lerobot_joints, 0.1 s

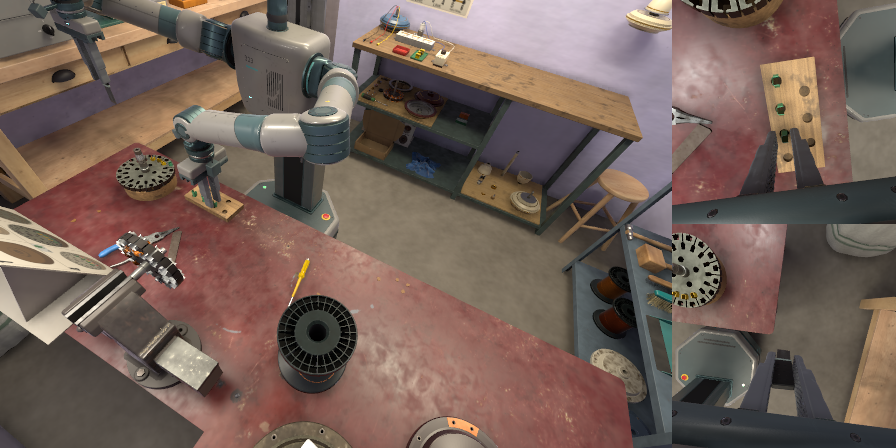R joints 115 74 -84 124 -67 110 -126, 416 -409 229, 0 -1 -100, 0 -100 1, 25. L joints 104 26 -107 117 -83 75 -3, 506 74 44, 0 0 -100, -100 1 0, 20. Torso joints 542. Base. Camera 961 637 747, -62 -22 -75, -46 88 13
{"right_j1.pos": 114.6, "right_j2.pos": 73.9, "right_j3.pos": -84.3, "right_j4.pos": 123.7, "right_j5.pos": -67.3, "right_j6.pos": 110.2, "right_j7.pos": -126.1, "right_grip.pos": 20, "left_j1.pos": 104.1, "left_j2.pos": 26.2, "left_j3.pos": -106.5, "left_j4.pos": 116.7, "left_j5.pos": -83.0, "left_j6.pos": 75.3, "left_j7.pos": -3.1, "left_grip.pos": 15, "t1.pos": 542.3, "forward.pos": 0.0, "left.pos": 0.0, "turn_left.pos": 0.0}

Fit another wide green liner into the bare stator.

{"right_j1.pos": 114.6, "right_j2.pos": 73.9, "right_j3.pos": -84.3, "right_j4.pos": 123.7, "right_j5.pos": -67.3, "right_j6.pos": 110.2, "right_j7.pos": -126.1, "right_grip.pos": 12, "left_j1.pos": 104.1, "left_j2.pos": 26.4, "left_j3.pos": -106.5, "left_j4.pos": 116.9, "left_j5.pos": -83.3, "left_j6.pos": 75.1, "left_j7.pos": -3.0, "left_grip.pos": 6, "t1.pos": 542.3, "forward.pos": 0.0, "left.pos": 0.1, "turn_left.pos": 0.0}
